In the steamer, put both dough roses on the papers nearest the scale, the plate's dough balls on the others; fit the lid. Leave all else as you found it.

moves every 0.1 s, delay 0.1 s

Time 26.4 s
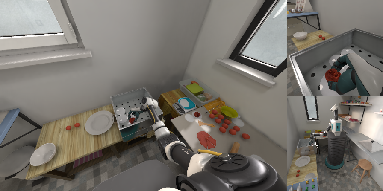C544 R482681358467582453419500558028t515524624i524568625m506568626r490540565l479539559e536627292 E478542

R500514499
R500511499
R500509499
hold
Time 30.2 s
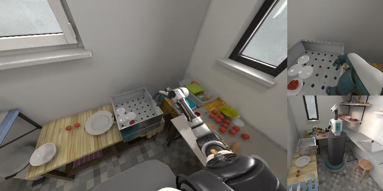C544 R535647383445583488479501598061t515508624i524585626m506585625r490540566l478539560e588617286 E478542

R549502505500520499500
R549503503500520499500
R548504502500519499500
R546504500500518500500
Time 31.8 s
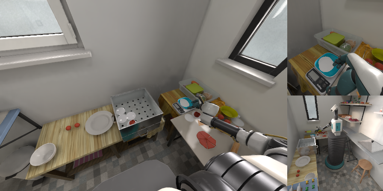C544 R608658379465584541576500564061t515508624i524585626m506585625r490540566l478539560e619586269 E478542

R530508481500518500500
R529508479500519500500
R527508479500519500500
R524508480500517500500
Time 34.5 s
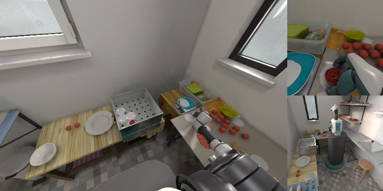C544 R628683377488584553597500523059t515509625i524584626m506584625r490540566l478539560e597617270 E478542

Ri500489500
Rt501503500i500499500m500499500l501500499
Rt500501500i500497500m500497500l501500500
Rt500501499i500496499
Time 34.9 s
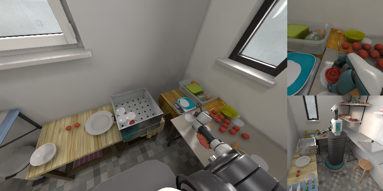C544 R628683377488584553597500523044t515517625i524576626m506576625r490540566l479539559e597617270 E478542

Rm500497499r500500498l500500499
R499494499t500503500m500498500l500500498
R499488499i499498500r500500498
R499483500m500499500r500501498l500500498
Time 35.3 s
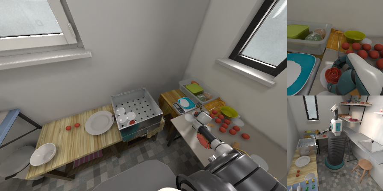C544 R628681377488584553597500523039t515519624i524572625m506573625r490540564l479539558e598616269 E478542

R499480500i500498500m500498499
R499476500t501503500i500497500
R499473499m500498500
R499476499
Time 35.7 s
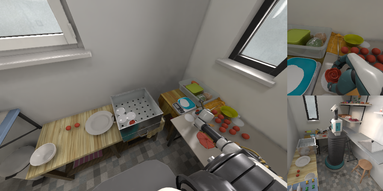C544 R628673377488584553597500523036t515520625i524570625m506572625r490541562l479539556e605609267 E478542

R499482499m500498500
R499489500
Rr500500501l500500501
hold
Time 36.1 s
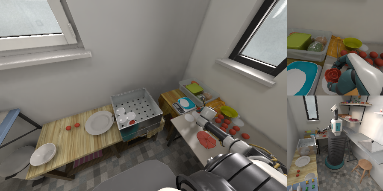C544 R627668377488584553597500523035t515520625i524569625m506571625r490541563l479539557e609605267 E478542

hold
Rr500499501
R498498499l500500501
R493496500500498500500
R485494500500495500500
R474490500500491500500
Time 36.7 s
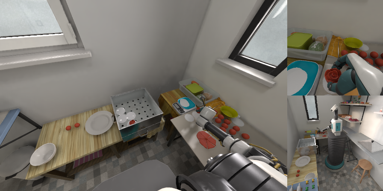C544 R625667377486584553597500526035t515520625i524569625m506571625r491540564l478539558e609605267 E478542

R463486500500487500500
R454483501500484500500
R450482501500483500500i500499500
R448483501500483500500
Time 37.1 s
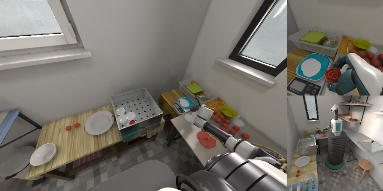C544 R607662377475584549589500546035t515520625i524569625m506571625r491540564l478539558e612601265 E478542

R448484501499482500500r500500501
R448485501499482500500
R448485502500482500500i500499500
R446485502500482501500
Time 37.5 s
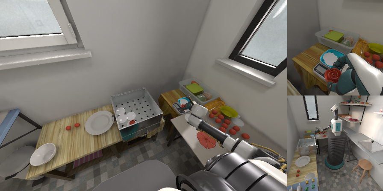C544 R585656377464584540575500567034t515520625i524569625m506571625r491540565l478539558e610604265 E478542

R447486502500482501500m500498500
R447488502500482500500
R447489501500481500500i500499500
R446489501500481500500
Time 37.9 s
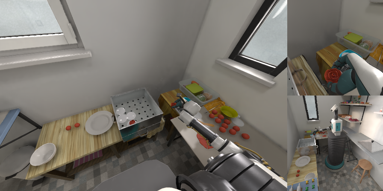C544 R562651377455584529555500584034t515520625i524569626m506570625r491540565l478539558e601614267 E478542

R446489502500482500500
R446491502500482500500t500502500i500499500
R446491502500481500500
R446492502500481500500
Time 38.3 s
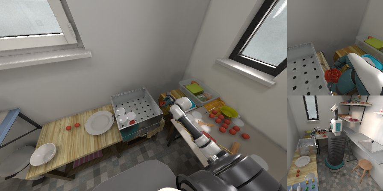C544 R540648378448584516531500595033t515520625i524568626m506570625r491540565l478539558e585626271 E478542

R445493502500482500500t500503500i500498500m500498500
R445494501500482500500
R445494501500481500500
R445495502500481500500t500503499i500498499m500498499
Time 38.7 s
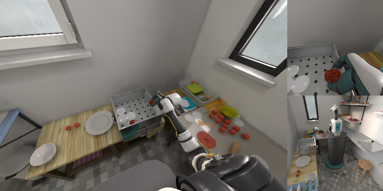C544 R517645378446584502504500600032t515521625i524567626m506569626r491540565l478539558e564632279 E478542

R445496502500482500500
R445497501500482500500
R445497501500481500500i500499500m500498500
R451500501500482500500
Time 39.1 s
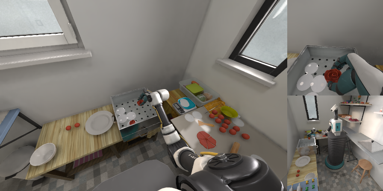C544 R494645378447584487478501597030t515522624i524566625m506568625r491540565l478539558e543631286 E478542

R457503501500484501500
R470508500500488501500
R480510499501492500500
R487518499
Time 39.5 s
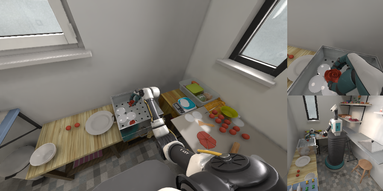C544 R481648378450584477460501591030t515522624i524566625m506568626r491540565l478539558e533627291 E478542

R489526499
R493536498500500500500
R497542499
R500544499
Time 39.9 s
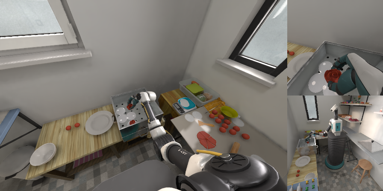C544 R478663378451584477458501591029t515522624i524566625m506567626r491540565l478539558e531628290 E478542

R500543499
R500540499
R500535499
R500526499
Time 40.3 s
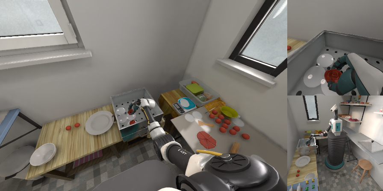C544 R478680378450584477459500591029t515522624i524566625m506567626r491540565l478539558e531627291 E478542

R500518498
R500512499
R500509499
R499505499
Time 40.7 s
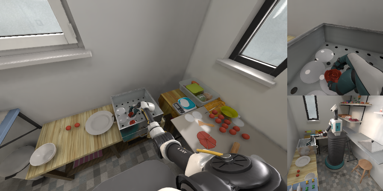C544 R478687378450584477459500591029t515522624i524566625m506567625r491540565l478539558e530626292 E478542

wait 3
Rt500501500i500501500m500501500
R500499499t500496500i500506500m500506500l501500501
Rt500491500i500513500m500512500r500500501
Rt499489500i500515500m500514500l500500501
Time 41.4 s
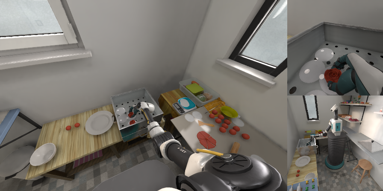C544 R478688378450584477459500591035t515520624i524570625m506571625r491540565l479539559e530626293 E478542

hold
Rt500496500
Rm500501500
hold
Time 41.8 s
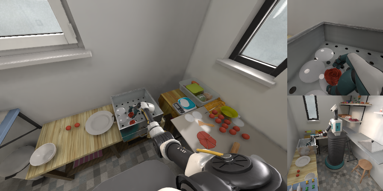C544 R478688378450584477459500591057t515511624i524583625m506583626r491540566l478539560e530626292 E478542

R500495499
R500488499
R500481499
R499475499
R499468499
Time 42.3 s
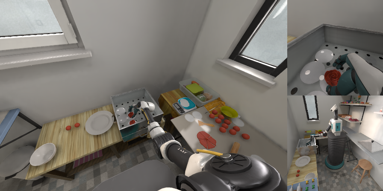C544 R478683378450584477459500591057t515511624i524583625m506583626r491540566l478539560e531627291 E478542

R499461499
R499454499
R499449499
R500449503
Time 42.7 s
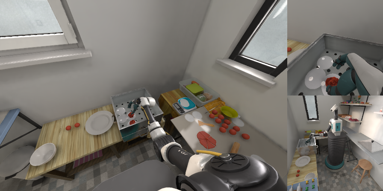C544 R478667378451584478459500591057t515511624i524583625m506583626r491540566l478539560e531628289 E478542

R501453511
R502464522500500500500
R504477534500501500500
R505487541500502500500
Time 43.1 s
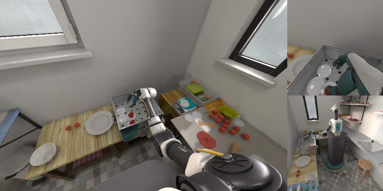C544 R478650385450584478459500591057t515511624i524583625m506583626r491540566l478539560e531622299 E478542

R505494542
R504497536
R503498525501501500500
R502497514
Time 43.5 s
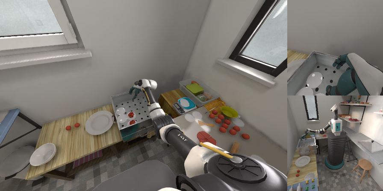C544 R480648401450584478460501592057t515511624i524583625m506583626r491540566l478539560e529608312 E478542

R501498505
hold
R499498498500501500500
R499498498
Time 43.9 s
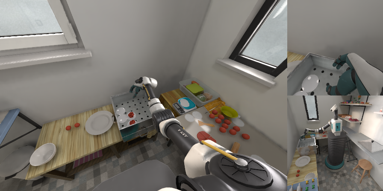C544 R481648404450584479461500592057t515511624i524583625m506583626r491540566l478539560e529607313 E478542

hold
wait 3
R500499498
hold
hold
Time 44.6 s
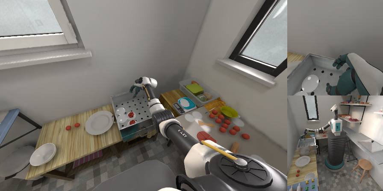C544 R481648404450584479462500592057t515511624i524583625m506583626r491540566l478539560e529607313 E478542

hold
B500502500
B501507500
B502514500
B503523501
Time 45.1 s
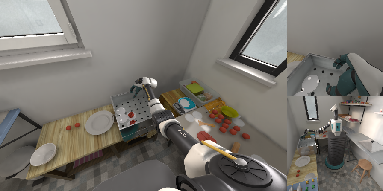C544 R480648404449584479462500592057t515511624i524583625m506583626r491540566l478539560e527607312 E478542

B504532501
B506539501
B507546501
B507552501
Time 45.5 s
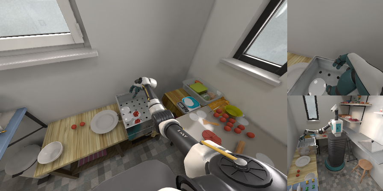C544 R480648404450584479462500592057t515511624i524583625m506583626r491540566l478539560e525607312 E478542

B508557502
B509561502
R500498498 B509565502
B509569501
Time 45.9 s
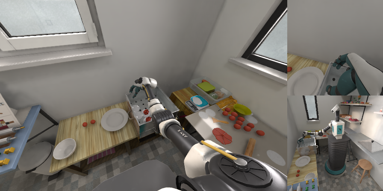C544 R480648404449584479462500592057t515511624i524583625m506583626r491540566l478539560e525607312 E478542

B510570502
B510570502
B510570502
B509568502
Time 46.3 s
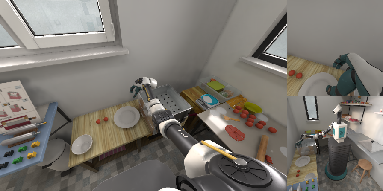C544 R481648404450584479462500592057t515511624i524583625m506583626r491540566l478539560e525607312 E478542

B509565502
B509563501
B508558501
B507553502
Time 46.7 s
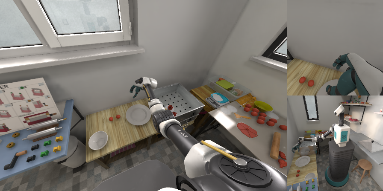C544 R482648404450584479462500592057t515511624i524583625m506583626r491540566l478539560e527607312 E478542

B506547502
B505539501
B505534500
B504526500
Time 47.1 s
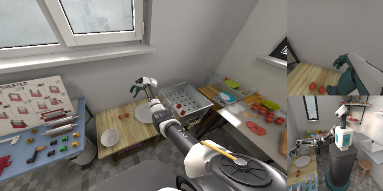C544 R482648404450584479462500592057t515511624i524583625m506583626r491540566l478539560e529607313 E478542

B503518500
B501509501
hold
hold
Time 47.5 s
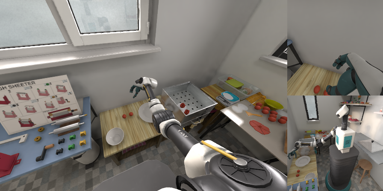C544 R482648404450584479462500592057t515511624i524583625m506583626r491540566l478539560e531607313 E478542

hold
hold
hold
hold
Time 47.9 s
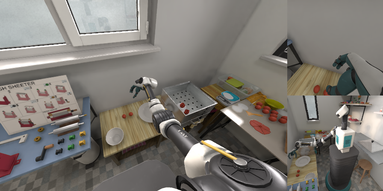C544 R481648404449584479462500592057t515511624i524583625m506583626r491540566l478539560e529607313 E478542

hold
hold
hold
R499500498
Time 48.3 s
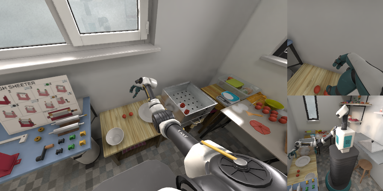C544 R481648404450584479462500592057t515511624i524583625m506583626r491540566l478539560e529607313 E478542

R499504498e500505501
R499511498e500514501
R500518499e501523502
R500522499e501527502
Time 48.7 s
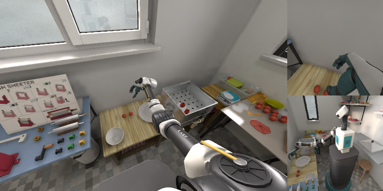C545 R481649403450584479462500592057t515511624i524583625m506583626r491540566l478539560e530609312 E478542

R500525499500500500500e501527502
R499524498e500526502
R499521498e500525502
R499518498500500500500e501525502
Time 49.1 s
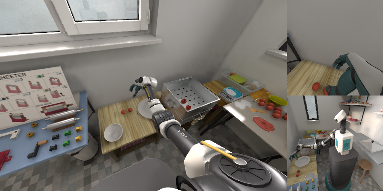C546 R483650399450584479462501592057t515511624i524583625m506583626r491540566l478539560e531611308 E478542

R500518499e501525502
R500517499e501526502
R500518499e501526502
R500518499e501527502
